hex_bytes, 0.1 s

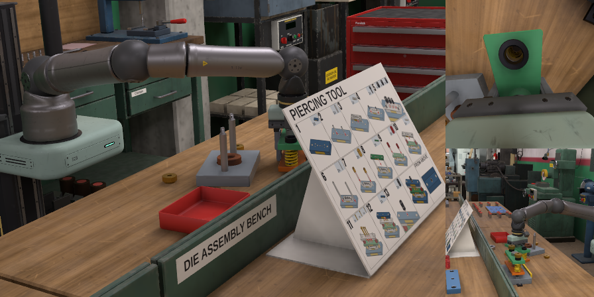R 141 535 1692, 0 100 1, 99 0 -17, 58. Base. Camera 552, -2 29 96, 100 5 0

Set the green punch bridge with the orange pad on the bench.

80680180E800800800B93800800800
